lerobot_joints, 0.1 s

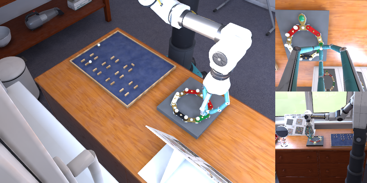R joints 36 24 -33 72 36 -93 29, 619 -297 64, 0 0 -100, 99 -14 0, 8, tips 0 -11 199, 9 5 199, -9 4 199. Torso joints 548. Base. Camera 998 -736 837, -58 24 -78, 42 91 -3
{"j1.pos": 35.6, "j2.pos": 23.5, "j3.pos": -33.0, "j4.pos": 71.7, "j5.pos": 36.1, "j6.pos": -93.3, "j7.pos": 28.7, "grip.pos": 5, "thumb_x.pos": 0.0, "thumb_y.pos": -11.2, "thumb_z.pos": 198.7, "index_x.pos": 9.4, "index_y.pos": 5.0, "index_z.pos": 198.8, "middle_x.pos": -8.9, "middle_y.pos": 4.3, "middle_z.pos": 199.0, "t1.pos": 547.6, "forward.pos": 0.0, "left.pos": 0.0, "turn_left.pos": 0.0}

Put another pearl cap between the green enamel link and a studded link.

{"j1.pos": 35.5, "j2.pos": 23.2, "j3.pos": -33.2, "j4.pos": 71.4, "j5.pos": 35.9, "j6.pos": -93.0, "j7.pos": 28.8, "grip.pos": 0, "thumb_x.pos": 0.0, "thumb_y.pos": -1.2, "thumb_z.pos": 195.4, "index_x.pos": -3.6, "index_y.pos": -3.1, "index_z.pos": 193.7, "middle_x.pos": 4.3, "middle_y.pos": -3.3, "middle_z.pos": 193.1, "t1.pos": 547.6, "forward.pos": 0.1, "left.pos": 0.0, "turn_left.pos": 0.0}
